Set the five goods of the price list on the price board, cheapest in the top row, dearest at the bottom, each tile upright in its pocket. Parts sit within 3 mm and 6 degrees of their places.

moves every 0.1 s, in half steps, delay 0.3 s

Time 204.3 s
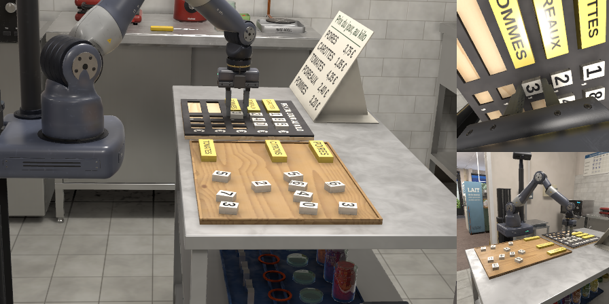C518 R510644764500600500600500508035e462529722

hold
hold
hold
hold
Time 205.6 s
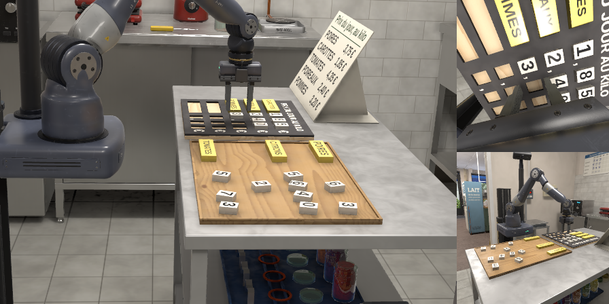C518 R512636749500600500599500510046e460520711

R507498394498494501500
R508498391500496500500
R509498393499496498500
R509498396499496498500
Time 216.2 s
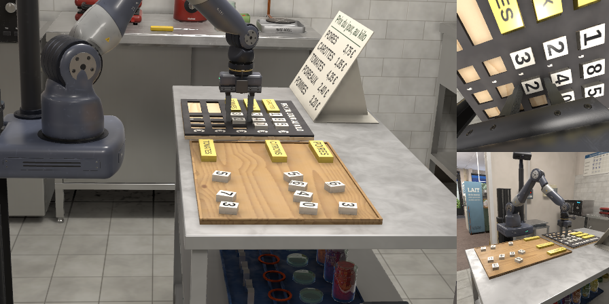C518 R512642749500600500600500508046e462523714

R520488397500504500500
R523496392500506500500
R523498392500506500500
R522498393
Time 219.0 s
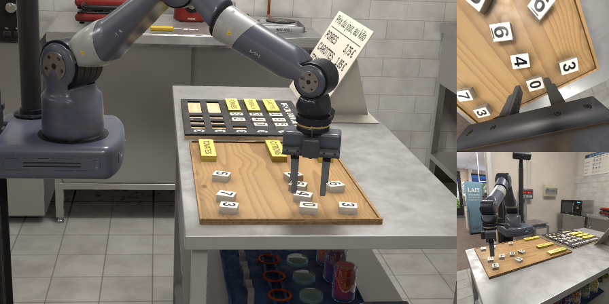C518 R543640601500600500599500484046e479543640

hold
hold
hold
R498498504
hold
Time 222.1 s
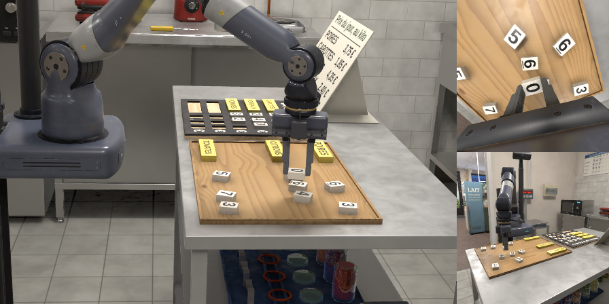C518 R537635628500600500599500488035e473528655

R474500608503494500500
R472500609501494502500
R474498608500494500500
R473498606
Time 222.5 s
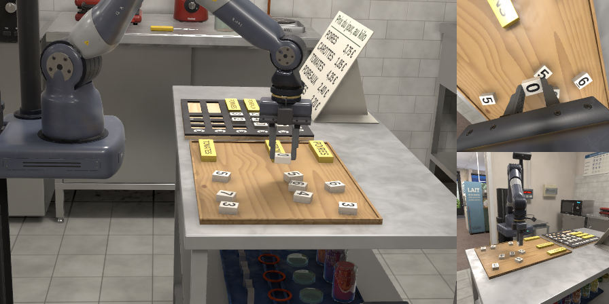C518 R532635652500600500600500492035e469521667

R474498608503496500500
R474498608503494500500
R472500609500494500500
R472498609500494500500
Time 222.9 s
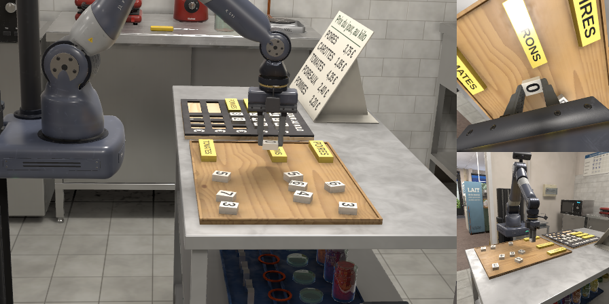C518 R526634678500600500600500497035e465517678

R474498608501494502500
R475500607503494500500
R474500605503494500500
R472500609501494502500
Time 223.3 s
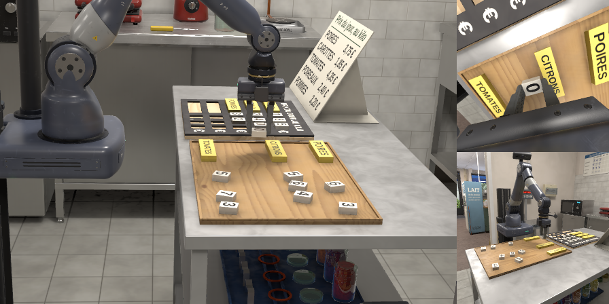C518 R521634699500600499600500501035e462516689

R474500608500494500500
R475506602
R477512593503496500500
R484520568503496500500
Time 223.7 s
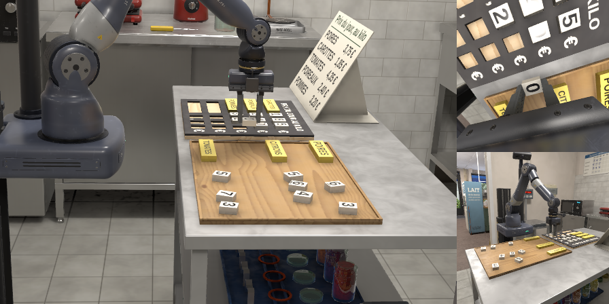C518 R515635726500600499600500505035e460517700

R489526538
R495522514502498499500
R498510501
hold
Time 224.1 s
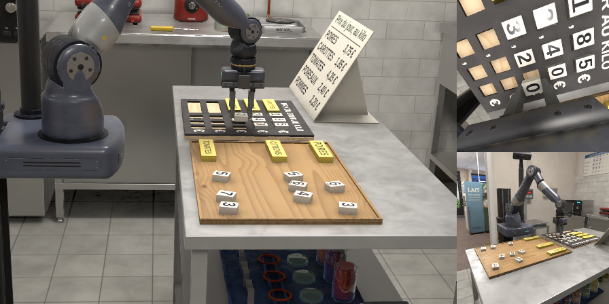C518 R512639738500600500600500507035e461520708

hold
R499498498
hold
R500498497
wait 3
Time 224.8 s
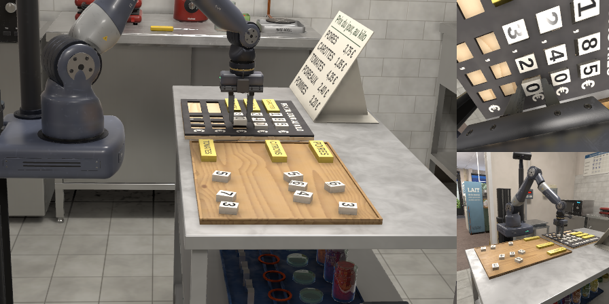C518 R512641739500600500600500508035e462521709

R499502496
R498506494
R498508494
R499508496
R499510498
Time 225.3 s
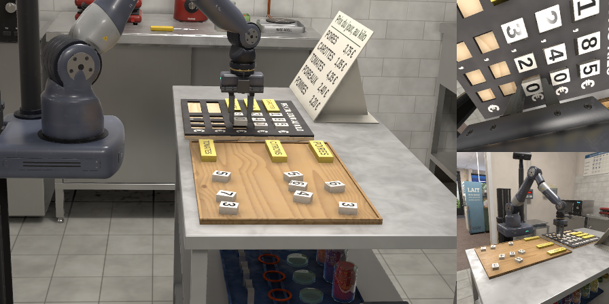C518 R512642738500600500600500508035e462521709

R499510498
R499512498
hold
hold
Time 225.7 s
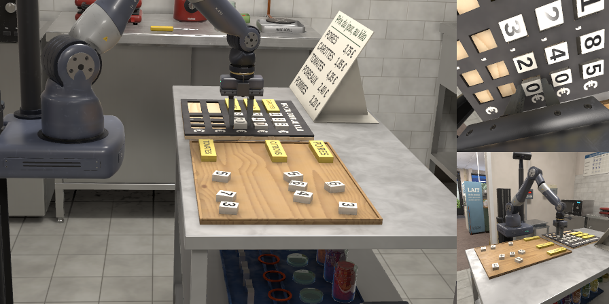C518 R512644738500600500600500508035e463522709

R499502498500500500511
hold
hold
hold
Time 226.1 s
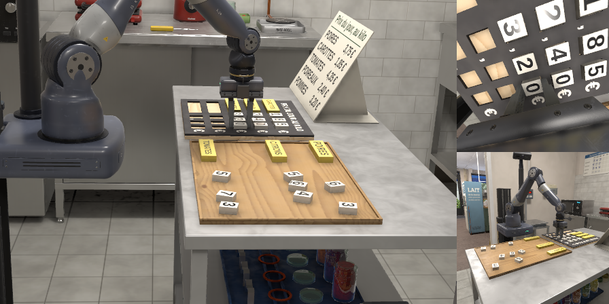C518 R512644738500600500600500508039e463523710

R500494497
R499480496
R507468490
R525462473
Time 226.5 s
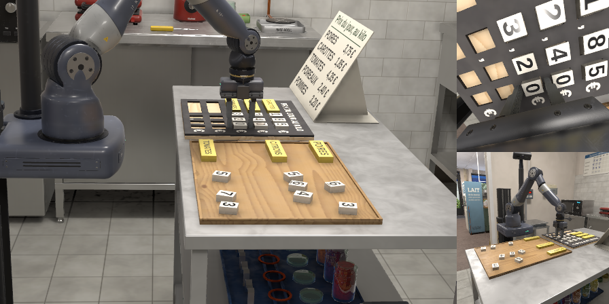C518 R512644738500600500600500508046e463523710

R548466454
R565478440
R573488434
R578494431
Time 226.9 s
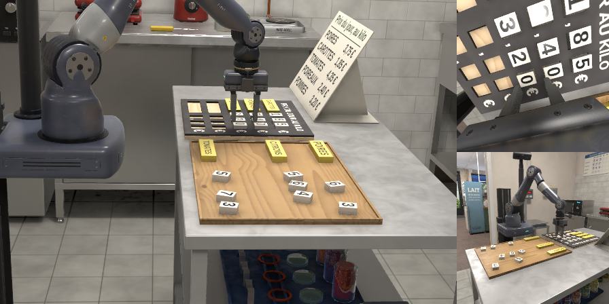C518 R520637731500600500600500508046e463520705

R577498429
R575500430
R575500430
R575500430
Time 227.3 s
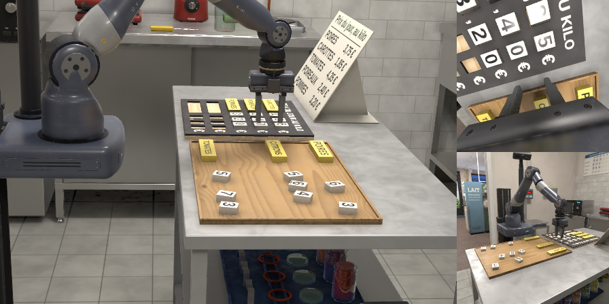C518 R535636718500600500600500508046e471525698

R573502434
R567508439
R554514449
R535518466
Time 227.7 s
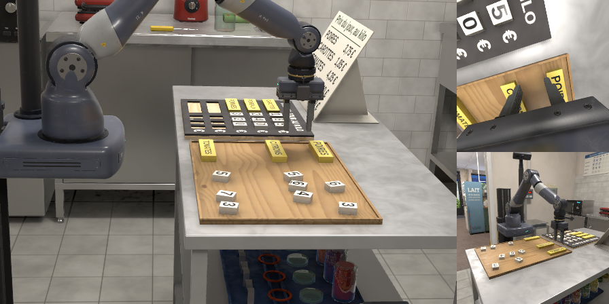C518 R551636704500600500600500508046e481532691

R517518482
R507510492
hold
hold
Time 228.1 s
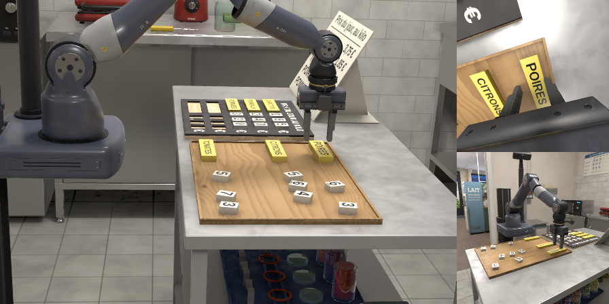C518 R560641696500600500600500508046e487539688

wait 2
R500506500
R503516500
R503520500
R500518500
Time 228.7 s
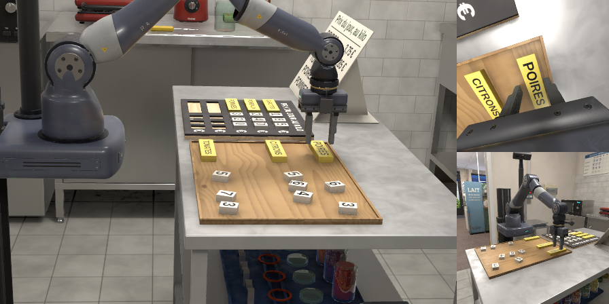C518 R560641696500600500600500508046e487540688

R497510500
hold
R499500498
R499500498500500500480
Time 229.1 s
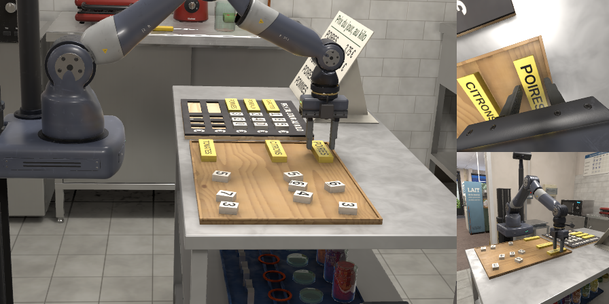C518 R561645696500600500600500508046e489542688

hold
hold
hold
hold
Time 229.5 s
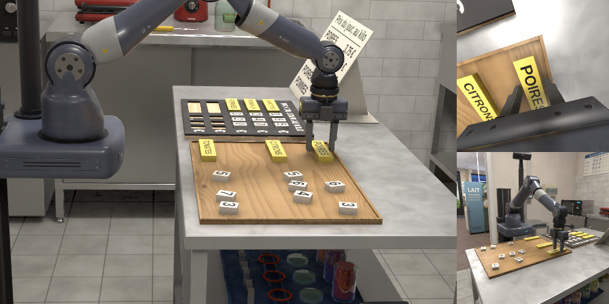C518 R561645696500600500600500508036e489543688

hold
R499494498
R497482500
R494466505
R479456526
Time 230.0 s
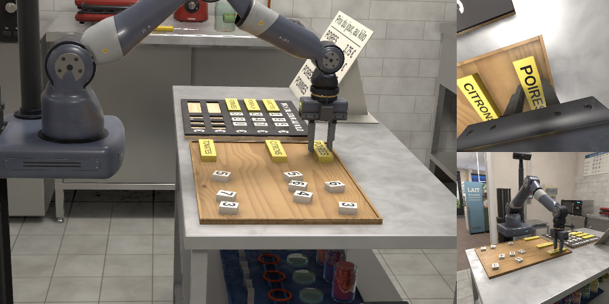C518 R561645696500600500600500508035e489543688

R462452549
R447464573
R438478584
R434490588
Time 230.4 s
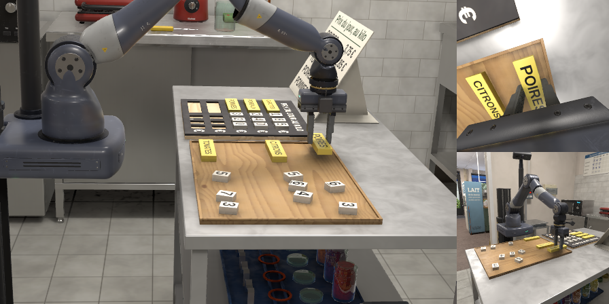C518 R558638700500600500600500508035e484536691

R435496587
R434500588
R433498591
R433498591
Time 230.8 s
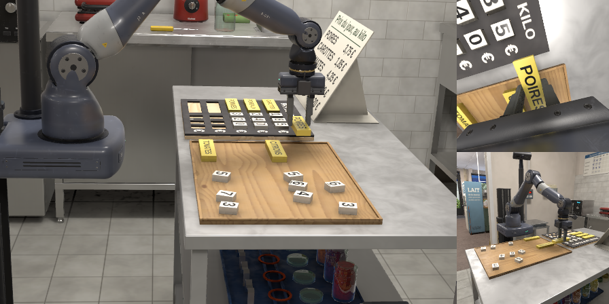C518 R545634718500600500600500508035e476529700

R435498587
R434498588
R434496588
R434498588
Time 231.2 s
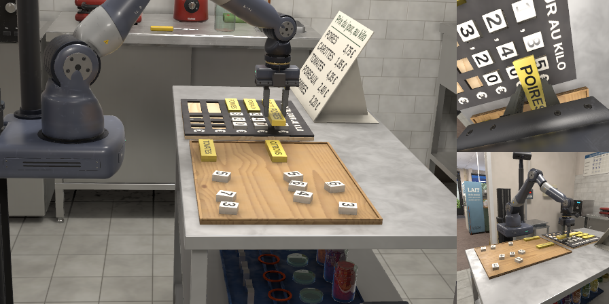C518 R531635738500600500600500508035e468526709

R434498588
R434498588
R433498591
R435500587501500502500
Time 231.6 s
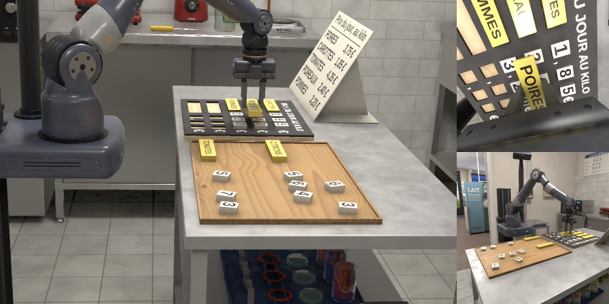C518 R517635757500600499600500508035e462525718

R437502586
R440508580
R449516569
R467524543
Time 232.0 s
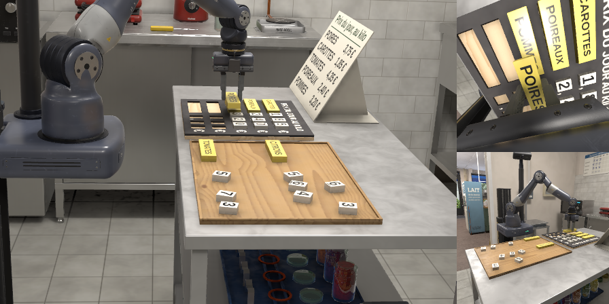C518 R503635777500600500600500508035e455528728

R483526518
R494516505
hold
hold
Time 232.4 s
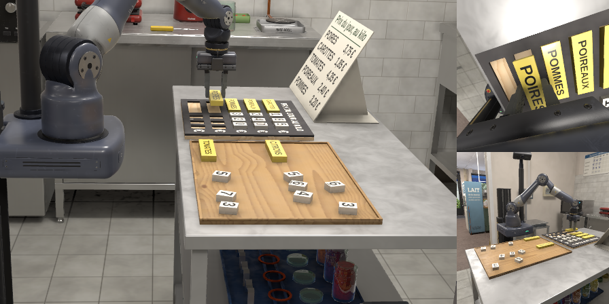C518 R494639790500600500600500508035e453532735

hold
R499500498
R500502500
R501506502
R500508500
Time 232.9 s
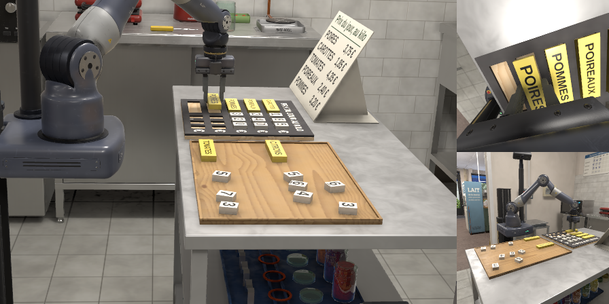C518 R494641791500600500600500508035e453532735

R499510498
R498510497
R499508498
R499506498
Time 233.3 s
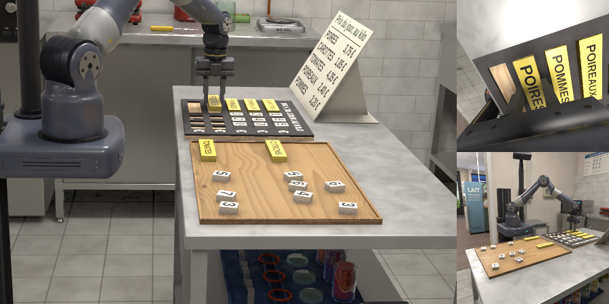C518 R494643791500600500600500508035e454534736

R499504498
hold
hold
R499500498500500500511
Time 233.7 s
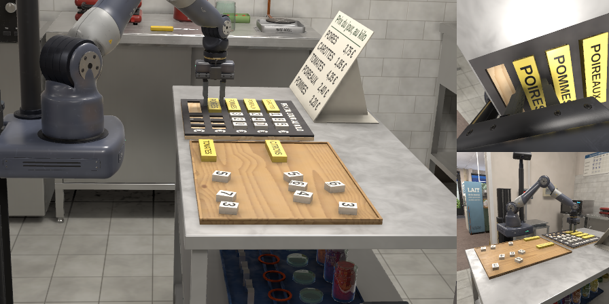C518 R494644791500600500600500508035e454534737

hold
hold
hold
R500490497
R500472493
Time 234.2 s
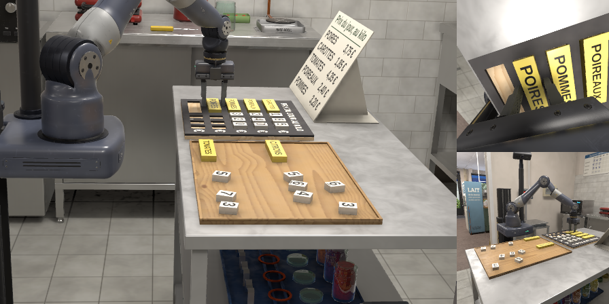C518 R494645791500600500600500508046e454535737

R501462474
R504462442500502500500
R505470414
R504480396500504500500
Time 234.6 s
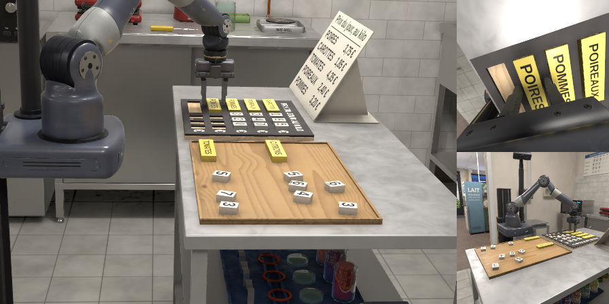C518 R494640789500600500600500508046e453531734

R505492388500504500500
R507496387500504500500
R506498385500504500500
R505498388497504500500
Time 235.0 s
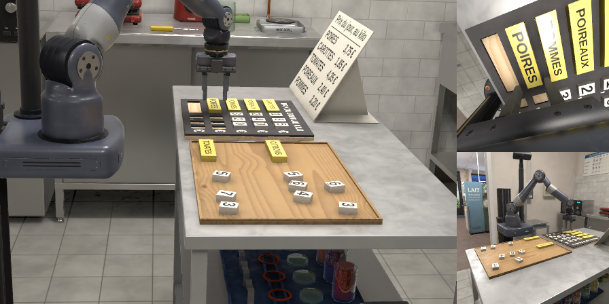C518 R495636768500600500600500505046e452521722

R505500388497504500500
R506500385500504500500
R506498385500504500500
R507498387
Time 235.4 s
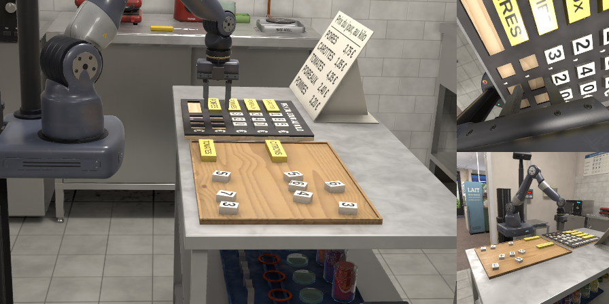C518 R497636747500600500600500503046e451515709

R507498387497504500500
R507498387
R507500387499504498500
R507500384500504500500
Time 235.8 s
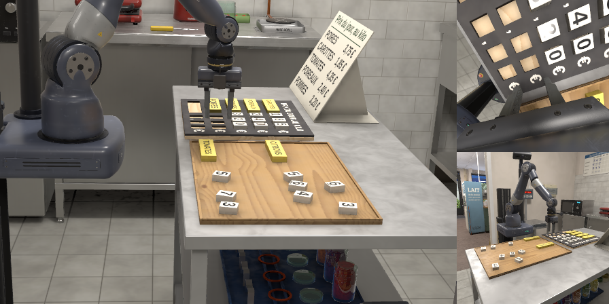C518 R498636722500600501600500500046e450511697

R509498386500504500500
R505498388497504500500
R505500388497504500500
R507500387497504500500
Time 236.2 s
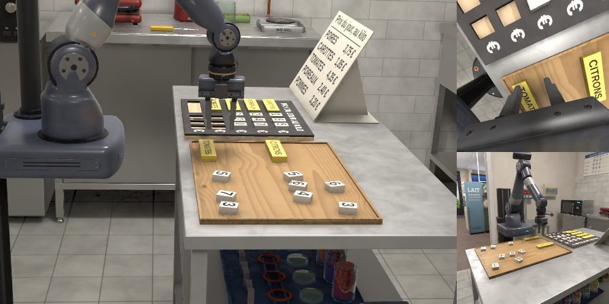C518 R499636697500600501600500497046e450509686

R507500384497504500500
R508498388498504501500
R508498388500504500500
R509500386499504498500
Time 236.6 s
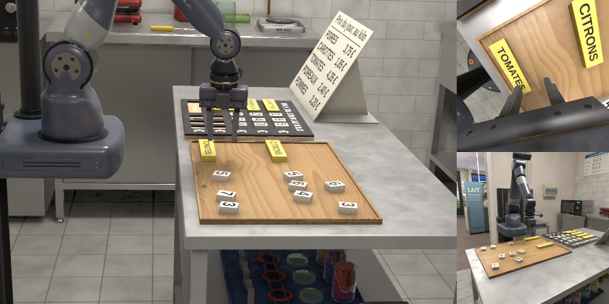C518 R500636673500600500600500494046e451509675

R509500386497504500500
R509500386
R509500386497504500500
R507500387
